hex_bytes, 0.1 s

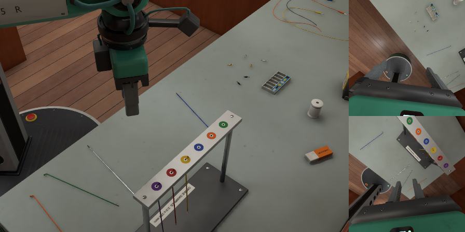R -68 458 483, -1 100 1, 23 1 -97, 32. L 43 431 931, 0 100 0, -1 0 -100, 110. Camera 718, 1 72 70, 100 -1 0

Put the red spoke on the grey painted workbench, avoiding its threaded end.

84490D8158067F8673B58800800800800800800000
